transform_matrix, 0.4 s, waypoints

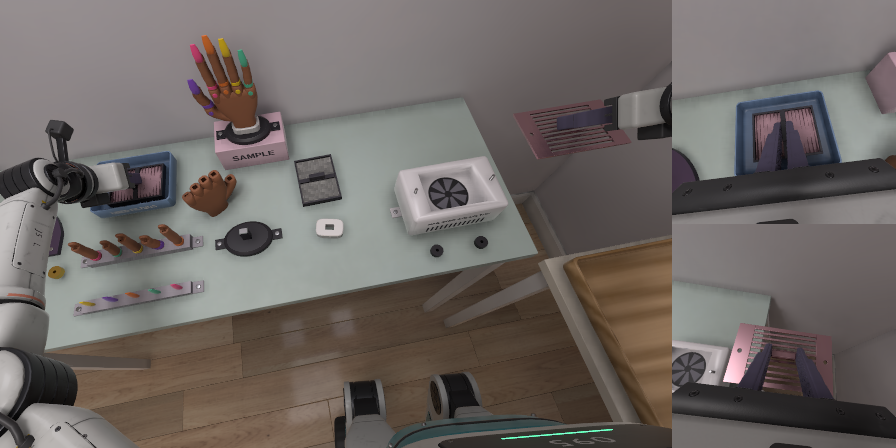R 606 -287 172, 57 7 -82, 12 -99 0, 43. L 635 623 40, 56 6 -82, 11 -99 0, 9. Camera 214 187 642, 42 -2 -91, -7 -100 -2
right matrix: 0.812 0.120 0.571 0.606 0.099 -0.993 0.067 -0.287 0.575 0.002 -0.819 0.172; gripper: 0.043
left matrix: 0.818 0.112 0.564 0.635 0.094 -0.994 0.060 0.623 0.567 0.004 -0.824 0.040; gripper: 0.009

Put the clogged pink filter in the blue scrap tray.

right matrix: 0.812 0.120 0.571 0.605 0.100 -0.993 0.068 -0.287 0.575 0.002 -0.818 0.172; gripper: 0.033
left matrix: 0.819 0.112 0.563 0.635 0.095 -0.994 0.060 0.624 0.566 0.004 -0.825 0.036; gripper: 0.019
